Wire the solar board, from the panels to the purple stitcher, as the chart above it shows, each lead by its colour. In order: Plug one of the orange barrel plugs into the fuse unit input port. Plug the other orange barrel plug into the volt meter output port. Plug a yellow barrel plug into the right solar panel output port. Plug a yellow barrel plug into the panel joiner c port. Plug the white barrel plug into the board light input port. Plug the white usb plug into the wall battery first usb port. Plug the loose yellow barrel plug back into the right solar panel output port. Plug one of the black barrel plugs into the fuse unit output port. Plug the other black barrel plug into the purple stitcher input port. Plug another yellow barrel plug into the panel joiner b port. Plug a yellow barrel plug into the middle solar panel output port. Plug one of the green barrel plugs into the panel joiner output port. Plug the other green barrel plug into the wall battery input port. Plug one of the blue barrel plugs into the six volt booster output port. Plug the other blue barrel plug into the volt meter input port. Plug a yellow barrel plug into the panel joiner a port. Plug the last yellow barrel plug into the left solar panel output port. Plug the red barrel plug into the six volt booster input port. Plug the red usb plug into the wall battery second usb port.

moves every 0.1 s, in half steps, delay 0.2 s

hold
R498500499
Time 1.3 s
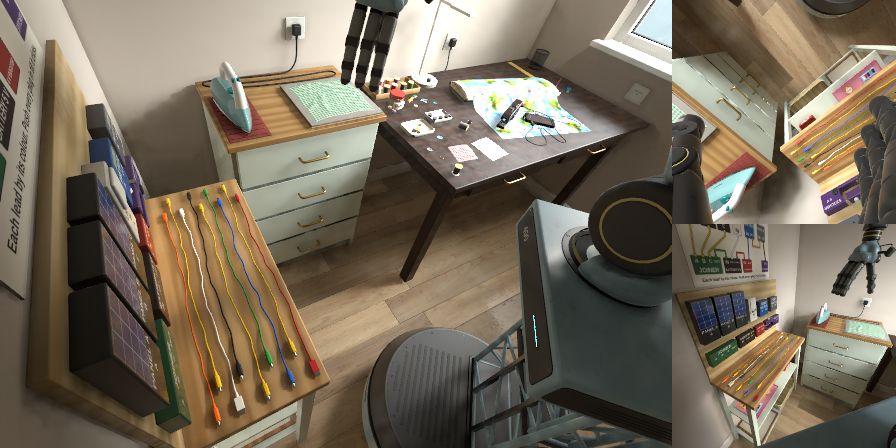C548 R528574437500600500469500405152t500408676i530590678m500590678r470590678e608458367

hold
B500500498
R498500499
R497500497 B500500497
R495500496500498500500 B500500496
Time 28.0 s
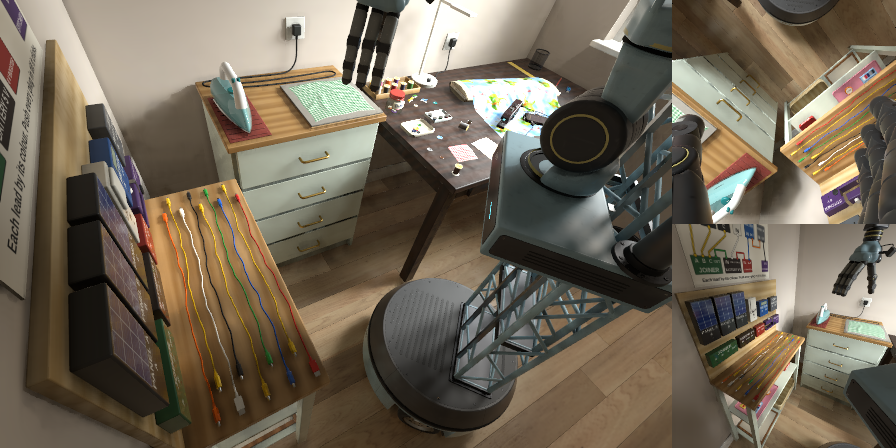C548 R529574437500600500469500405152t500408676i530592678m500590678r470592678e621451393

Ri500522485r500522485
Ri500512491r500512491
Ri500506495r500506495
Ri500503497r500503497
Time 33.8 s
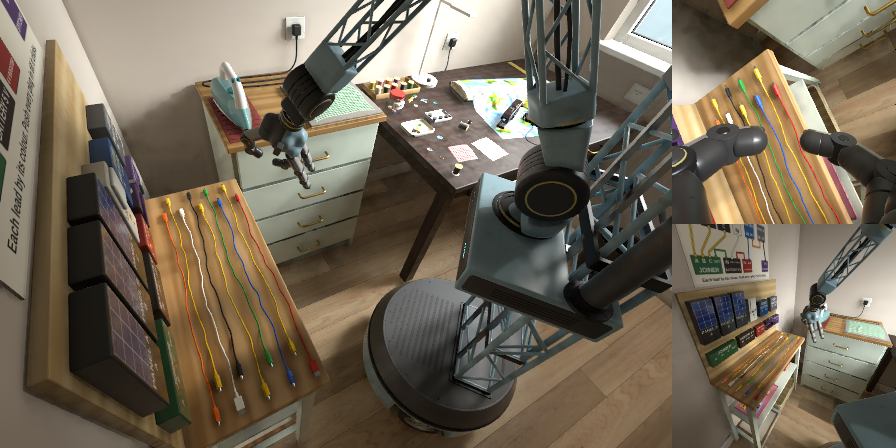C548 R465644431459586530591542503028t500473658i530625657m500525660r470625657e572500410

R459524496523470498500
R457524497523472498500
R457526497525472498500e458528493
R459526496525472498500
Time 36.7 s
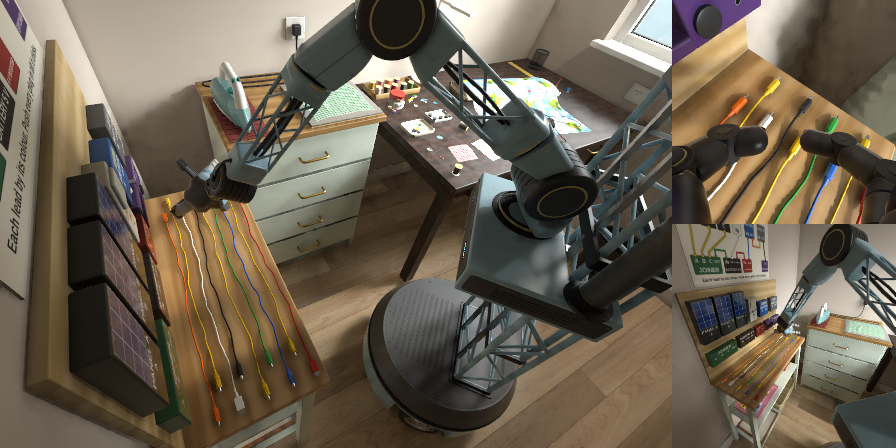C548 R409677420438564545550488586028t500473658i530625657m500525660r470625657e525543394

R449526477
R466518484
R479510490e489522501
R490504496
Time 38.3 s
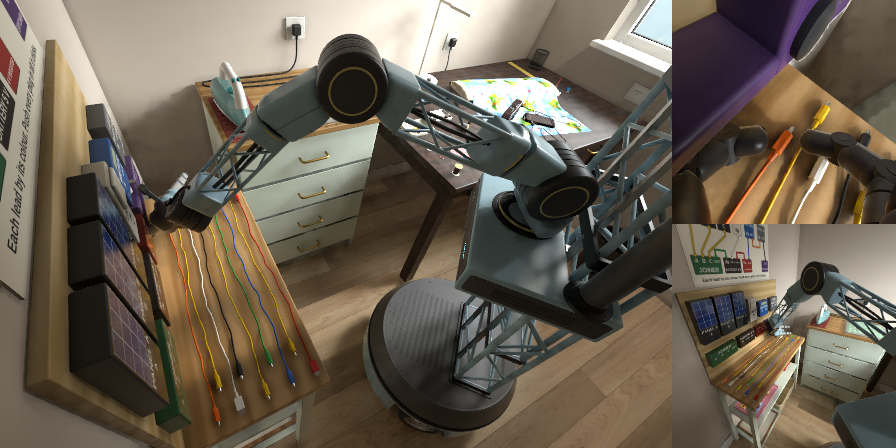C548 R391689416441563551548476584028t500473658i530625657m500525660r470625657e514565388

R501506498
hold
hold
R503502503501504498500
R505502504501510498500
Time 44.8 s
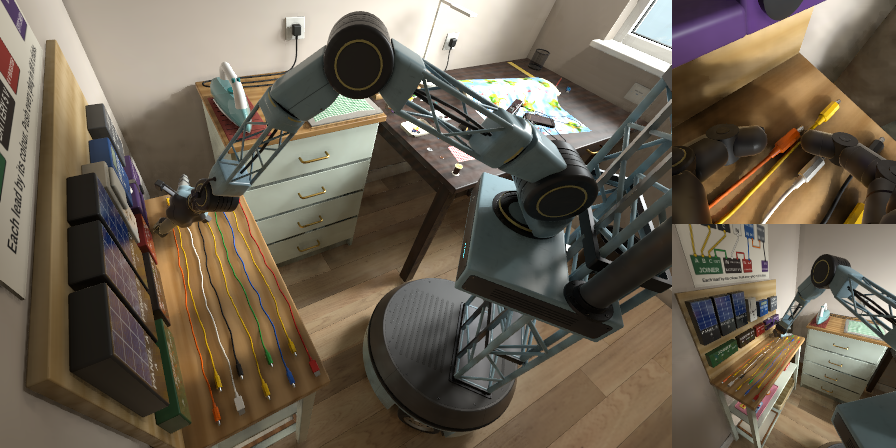C548 R394692417430564531529486595030t500472658i530624657m500526660r470625657e516559398

R488500489
R491500492499502502500
R494500495t500499500
R495500496
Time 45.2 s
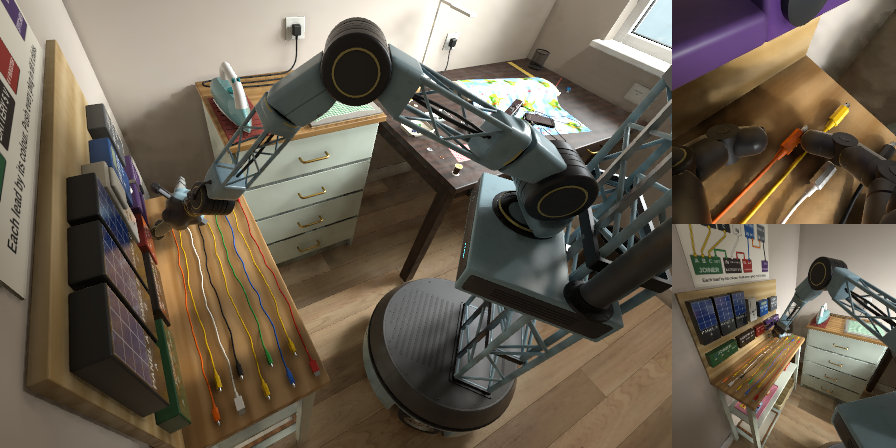C548 R391692415430564531530487594029t500473658i530624657m500526660r470625657e516560396

hold
hold
hold
hold
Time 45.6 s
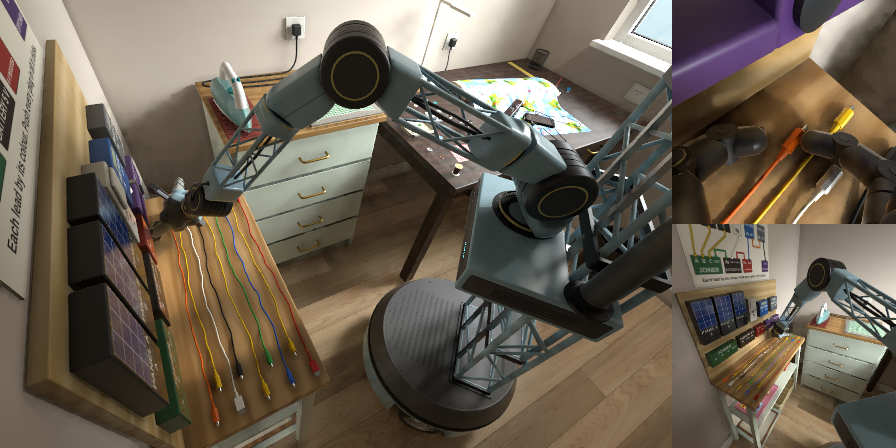C548 R390692415430564531530487594030t500472658i530624657m500526660r470625657e515561395

hold
R500500503500506500500t500502500m500498500
R500500503499512502500t500501500m500499500
R502498504496520502500t500504499i500497502m500494498r500497503
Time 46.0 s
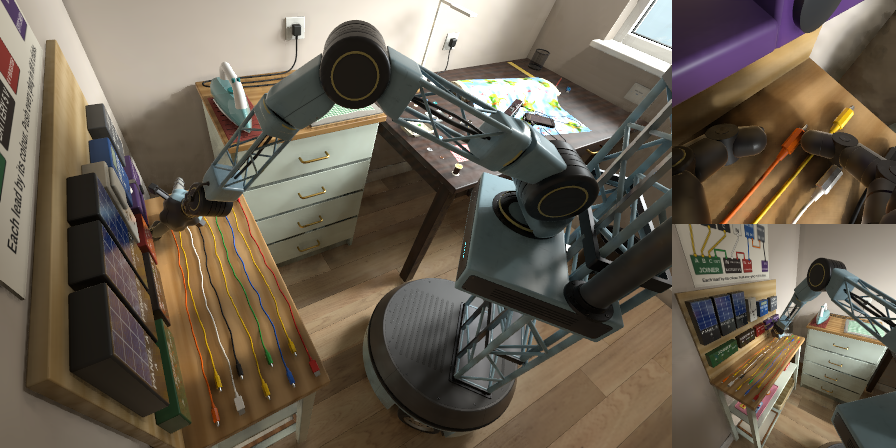C548 R390692415430564531530487594030t500472658i530624657m500526660r470625657e515561395

R505498510496526502500t500508497i500493506m500488495r500494505
R503502505496526502500t500512495i500492506m500482492r500493506e494514479
R502506504496524502500i500492506m500486494r500492506
R502508504496516502500t500497503i500506495m500507505r500502498
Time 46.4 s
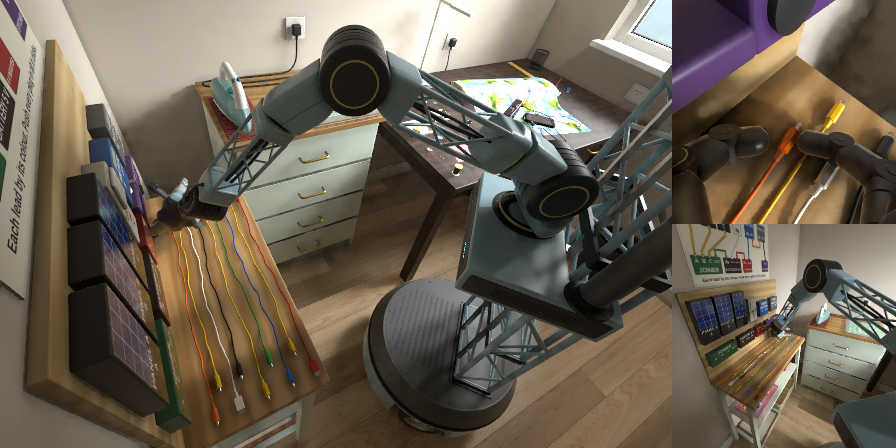C548 R391691416435564541545489589017t500477656i530620660m500517657r470623658e515562389

R501512498t500493504i500508494m500513507r500503497
Rr500503497
Ri500503498m500510506r500502498
Rt500499500m500503502
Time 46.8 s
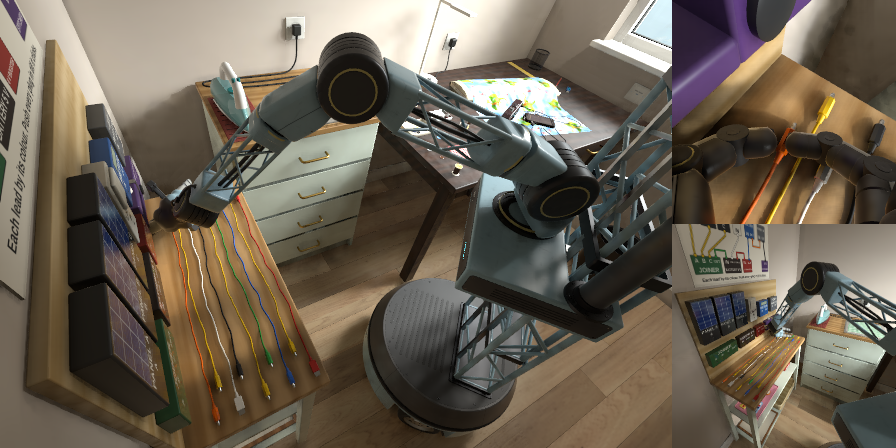C548 R391692417438564546552490585015t500478657i530623658m500517657r470625656e514564388

Rm500501500
Rm500499499
Rt500506500m500496499r500498503
R502506501t500505500m500495500
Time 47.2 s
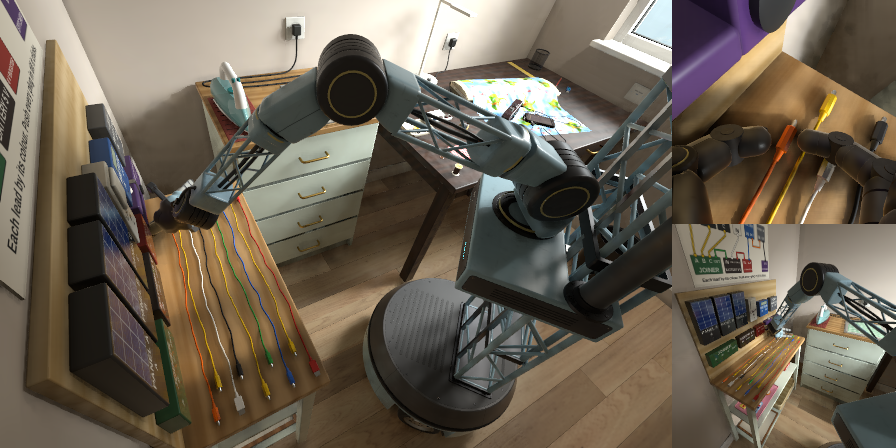C548 R391692417439564546553490584023t500476658i530623658m500522660r470627654e514564388

R502508501m500495500
R499510502t500503500m500495500
Rt500503500m500495500
Rm500495500
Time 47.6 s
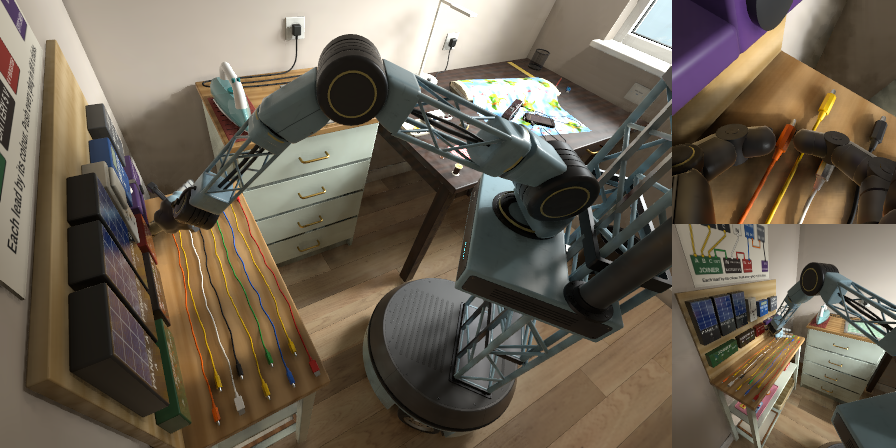C548 R392692417439564546553489584014t500481658i530623658m500518660r470628654e514564387

Rt500503500m500495500
Rt500501499i500501499m500496498r500496503
R499506502t500505496i500498502m500490493r500493506
R499502502t500510493i500494505m500483488r500490509
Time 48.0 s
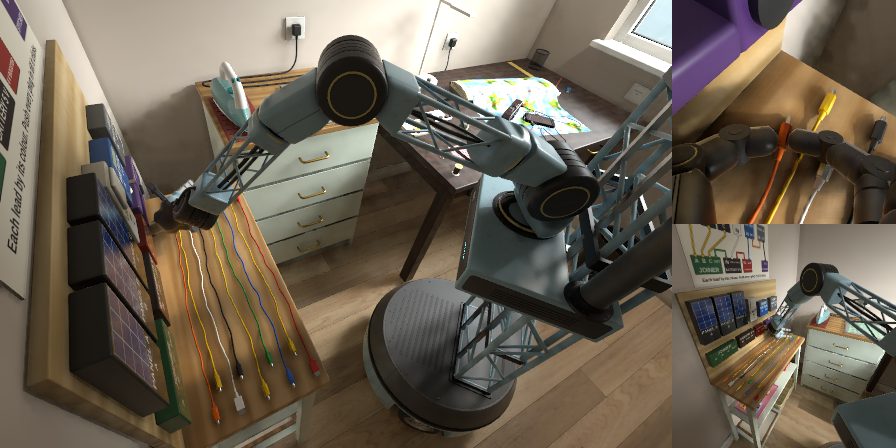C548 R392693417439564547553489584007t500483658i530623658m500513660r470628654e514565387

R497496500t500511493i500491507m500483488r500488510
R496492499t500513493i500491507m500481488r500488510
R498488499i500494504m500480488r500488509
R500486500i500497502r500491507
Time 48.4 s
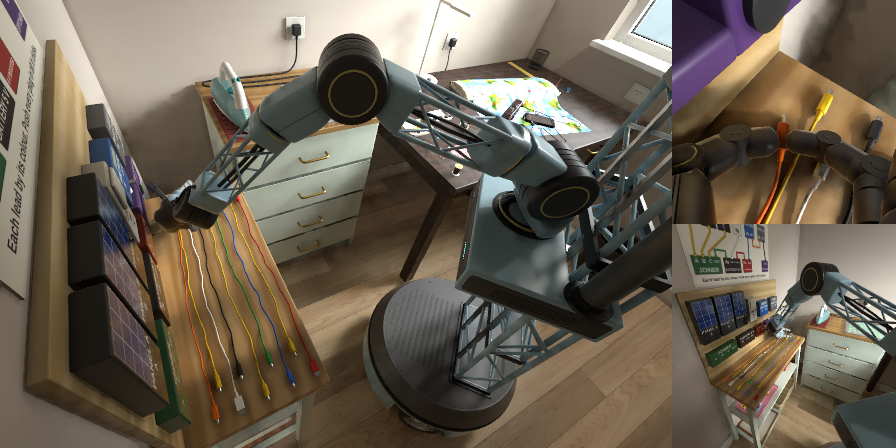C548 R392691417439564547553489584005t500484657i530614666m500512659r470620661e514563387

R503480503r500494504
R506474505
R509470508499500502500t500511494i500502499m500482489r500499500
R510474506t500508496i500501499m500487493r500495503
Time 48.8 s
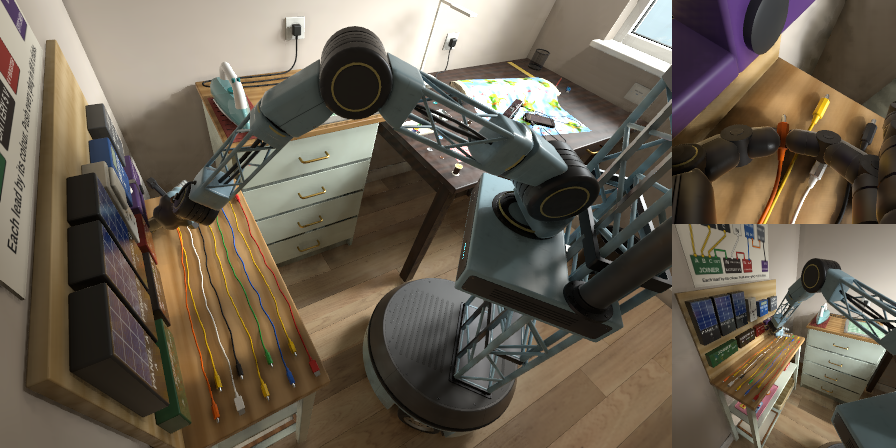C548 R392688417438564546553491584004t500484657i530606672m500512660r470608670e516559388

R506482502t500505497m500491495r500493504
Rr500493504
R502500501i500497501r500496502
Ri500496502r500497501
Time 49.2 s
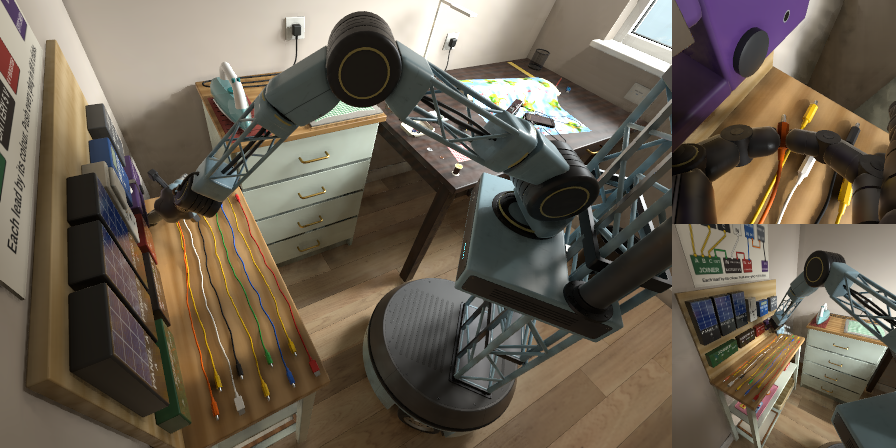C548 R394683418438564545553491584004t500484658i530606671m500512660r470603673e518555388

Ri500495503
Ri500495503r500497501
Ri500496502r500496501
R500500500e501500487
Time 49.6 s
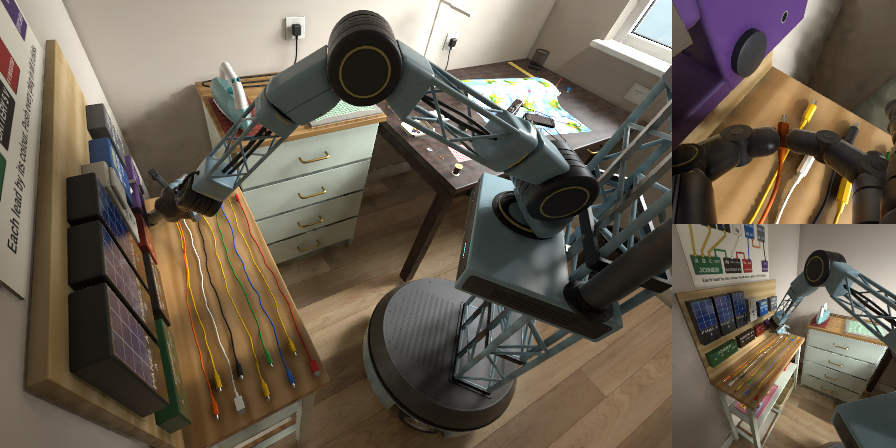C548 R394683418438564545553491584004t500484657i530603673m500512660r470599675e518555388

Re499502467
Ri500498500r500499501e500502457
Re501502456
R502500501i500497501e501504456
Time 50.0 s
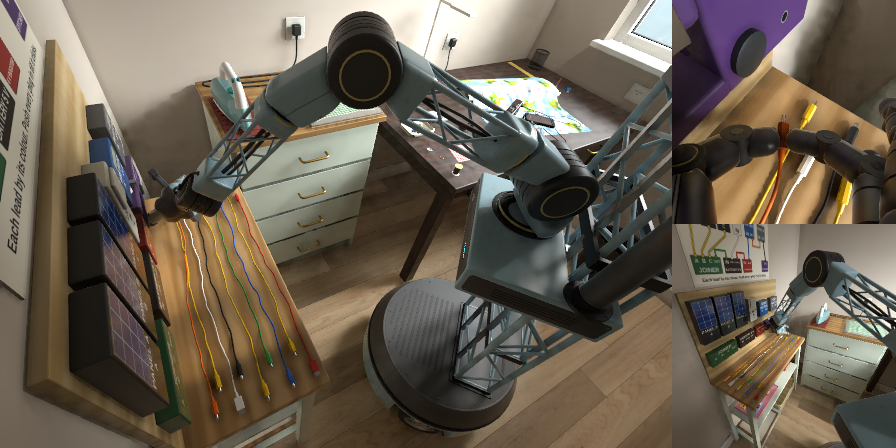C548 R394683418438564545553491584004t500484657i530598675m500512660r470595676e518555385

Re501506453
Re501508453
R502500501e503510454
Re501512456
